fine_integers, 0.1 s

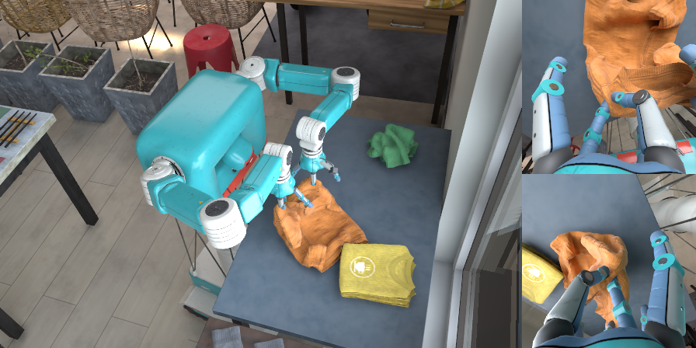R 327 -79 182, 0 1 -100, -31 95 0, 0, tips 0 -9 126, 75 0 122, 0 4 127, -81 0 120. L 371 46 181, 0 -1 -100, 42 -91 1, 0, tips 0 13 121, 75 0 122, 0 0 123, -75 0 122. Base. Camera 839 -873 1369, -40 54 -74, 87 48 -12
32707,-7868,18162,-4986,30991,78,0,0,-854,12576,7540,0,12195,0,411,12699,-8104,0,11998,37115,4582,18123,30599,6752,46,0,0,1298,12114,7501,0,12178,0,37,12335,-7544,0,12198,0,0,0

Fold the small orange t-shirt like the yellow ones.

31652,-5934,19113,-2815,31311,198,0,0,2921,9402,7530,0,12202,0,-4637,7410,-8468,0,11742,37668,5783,19070,31022,4745,-67,0,0,-1462,10009,7534,0,12208,0,3828,7883,-7540,0,12206,0,0,0
